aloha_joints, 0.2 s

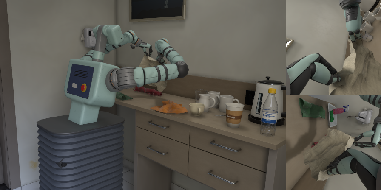R joints 99 51 -47 99 95 -81 -2, 613 -40 1092, 67 -9 -74, 14 99 0, 0, tips 11 35 106, 19 39 105, 4 42 106. L joints 108 64 -53 99 94 -82 43, 619 117 1152, 45 6 -89, -71 63 -31, 0, tips 12 -29 105, 15 -39 104, 2 -38 105. Torso joints 151. Base. Camera -782 -1291 1259, 68 71 -20, 73 -69 2
[1.890, 1.112, -0.923, 1.729, 1.646, -1.432, 0.747, 0.00, 0.012, -0.029, 0.105, 0.015, -0.039, 0.104, 0.002, -0.038, 0.105, 1.735, 0.884, -0.812, 1.721, 1.650, -1.416, -0.042, 0.00, 0.011, 0.035, 0.106, 0.019, 0.039, 0.105, 0.004, 0.042, 0.106, 0.151, 0.000, 0.000, 0.000]

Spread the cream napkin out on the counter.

[1.869, 1.090, -0.903, 1.692, 1.695, -1.402, 0.570, 0.00, 0.014, -0.048, 0.099, 0.017, -0.030, 0.101, 0.004, -0.033, 0.103, 1.746, 0.904, -0.800, 1.680, 1.717, -1.434, -0.072, 0.00, 0.015, 0.058, 0.097, 0.016, 0.027, 0.099, 0.004, 0.034, 0.102, 0.151, 0.000, 0.000, 0.000]
